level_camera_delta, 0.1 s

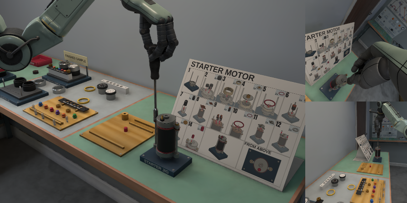R 3 247 844, -2 100 -1, 90 2 -44, 13, tips 19 49 149, 28 75 150, 5 87 149, -18 67 145. Base. Camera 580, 0 42 91, 100 1 0

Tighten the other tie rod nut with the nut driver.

R500499500500500500499t496495500m500493498r500501500 B500500500
